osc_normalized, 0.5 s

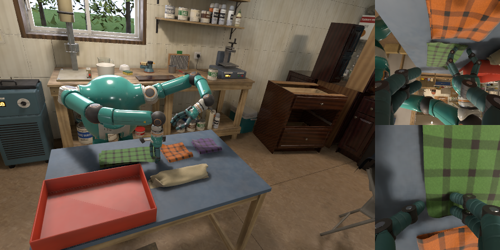R 522 156 19, -6 -1 -100, -100 5 6, 38, tips 0 -28 145, 12 27 147, -12 27 146. L 429 299 147, 1 -81 -59, 100 2 0, 49, tips 0 34 146, 12 -33 147, -12 -32 147. Base. Camera 1376 -113 689, -79 40 -46, 40 91 11

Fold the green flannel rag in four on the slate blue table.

[0.008, -0.002, -0.028, 0.005, 0.005, 0.000, 0.42, 0.000, 0.014, -0.004, 0.000, -0.009, -0.003, 0.000, -0.010, -0.003, 0.000, 0.000, 0.000, 0.000, 0.000, 0.000, 0.21, 0.000, 0.000, 0.000, 0.000, 0.000, 0.000, 0.000, 0.000, 0.000, 0.000, 0.000, 0.000]
